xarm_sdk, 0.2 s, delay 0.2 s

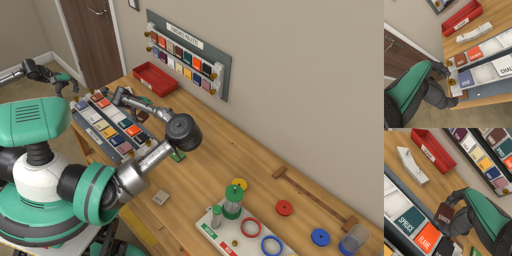R 525 -97 87, 0 0 -100, 98 -21 0, 46, tips 15 17 124, 24 77 125, 7 77 125, -10 43 56, -22 42 51. L 523 260 113, -1 0 -100, -97 26 1, 58, tips 15 -10 125, 24 -84 126, 6 -83 125, -10 -40 66, -22 -39 59. Base. Camera -307 -627 1042, 64 23 -73, 33 -94 -1
right.set_servo_cartesian([525.4, -96.6, 87.4, -180.0, 0.2, 77.9])
right.set_gripper_position(403)
right.move_thumb(15.3, 16.7, 124.4)
right.move_index(24.0, 77.2, 125.1)
right.move_middle(6.7, 77.3, 125.1)
right.move_ring(-9.9, 42.6, 55.7)
right.move_little(-21.8, 41.7, 50.6)
left.set_servo_cartesian([522.8, 260.2, 113.2, 179.3, -0.3, -104.9])
left.set_gripper_position(514)
left.move_thumb(15.0, -10.3, 124.7)
left.move_index(23.6, -83.5, 125.5)
left.move_middle(6.0, -83.3, 125.4)
left.move_ring(-9.9, -40.3, 66.0)
left.move_little(-21.7, -38.8, 59.3)
base.move(0.0, 0.0, 0.0)

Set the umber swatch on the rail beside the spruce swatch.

right.set_servo_cartesian([527.2, 4.7, 86.3, -179.7, 0.0, 65.2])
right.set_gripper_position(273)
right.move_thumb(17.2, 39.0, 120.0)
right.move_index(23.0, 66.2, 123.2)
right.move_middle(6.3, 66.4, 122.1)
right.move_ring(-10.1, 42.1, 56.2)
right.move_little(-21.4, 41.5, 50.7)
left.set_servo_cartesian([522.7, 260.2, 113.5, 179.4, -0.4, -104.9])
left.move_thumb(15.1, -10.1, 124.7)
left.move_index(23.5, -83.4, 125.5)
left.move_middle(6.3, -83.8, 125.3)
left.move_ring(-10.0, -40.5, 65.5)
left.move_little(-21.4, -39.1, 59.1)
base.move(0.0, 0.1, 0.0)
